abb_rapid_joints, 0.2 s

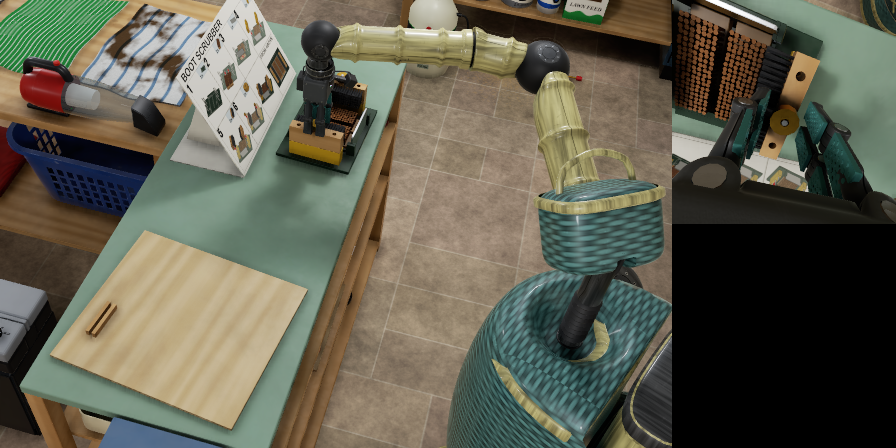R joints 116 43 70 85 108 90 -166, 835 -277 122, 0 0 -100, -43 90 0, 40. Torso joints 492. Camera -99 867 1417, 40 -53 -75, -76 -65 5
MoveAbsJ [115.6,43.0,70.2,85.1,108.5,90.1,-166.5], vmax, fine, tool0;
g_MoveTo 40.3;
Set_torso [491.7];

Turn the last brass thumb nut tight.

MoveAbsJ [115.5,43.0,70.2,85.1,108.5,90.0,-166.6], vmax, fine, tool0;
g_MoveTo 0.3;
